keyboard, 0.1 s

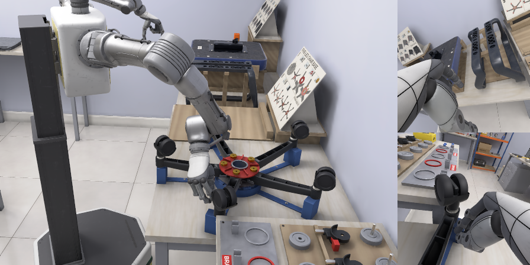R 67 746 998, 35 93 -14, -35 -1 -94, 0, tips 18 44 133, 26 55 135, 7 53 134, -11 45 65. L -225 527 2113, 0 100 0, -92 0 -39, 53, tips 11 -4 134, 17 -98 136, 7 -47 80, -11 -44 71. Base. Camera 1620, 2 46 89, 100 -4 0

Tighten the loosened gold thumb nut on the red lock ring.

R> a1 r9 w6 z10 thumb -2 -8 0 index 1 8 0 middle 0 9 0 ring 0 -1 2
